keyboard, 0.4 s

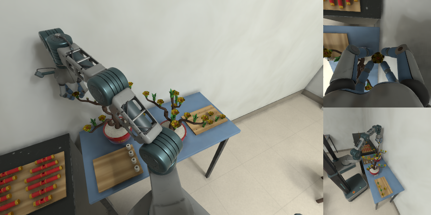R -411 472 588, -11 99 8, 29 -4 96, 36, tips 0 -27 157, 29 0 157, 0 28 157, -27 0 157. Base. Head -45 44. Camera 790, 0 69 72, 100 0 0

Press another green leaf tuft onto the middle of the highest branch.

> r12 i2 j1 thumb 0 -1 0
